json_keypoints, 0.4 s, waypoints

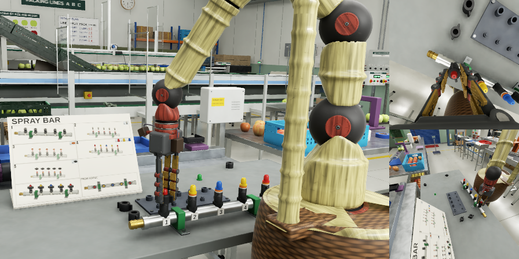R 345 296 960, 0 0 -100, 48 -88 0, 32. Base. Camera -601 763 1337, 85 -50 -18, -50 -87 4
{"arm": {"points": [344.6, 296.5, 1079.6, 332.1, 319.3, 959.5, 357.3, 273.6, 959.6]}, "base": [0.0, 0.0, 0.000]}

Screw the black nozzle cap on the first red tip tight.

{"arm": {"points": [344.9, 297.5, 1078.9, 347.7, 306.9, 958.9, 341.8, 287.8, 958.9]}, "base": [0.2, 0.0, 0.000]}
